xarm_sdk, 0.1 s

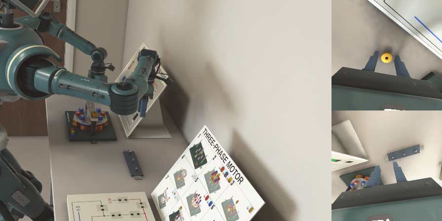R 434 -281 177, 0 0 -100, -39 -92 0, 36. L 512 220 16, 0 0 -100, 1 -100 0, 45. Base. Camera -470 -1583 896, 56 72 -41, 82 -56 13
right.set_servo_cartesian([434.3, -281.5, 177.1, 179.8, 0.1, -23.0])
right.set_gripper_position(278)
left.set_servo_cartesian([511.8, 219.9, 16.1, 179.7, -0.1, 0.4])
left.set_gripper_position(344)
base.move(0.0, 0.0, 0.0)

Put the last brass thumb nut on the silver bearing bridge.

right.set_servo_cartesian([434.3, -281.4, 177.1, 179.8, 0.1, -23.0])
left.set_servo_cartesian([511.8, 219.8, 16.1, 180.2, -0.3, 0.4])
left.set_gripper_position(35)
base.move(-0.1, 0.1, 0.0)
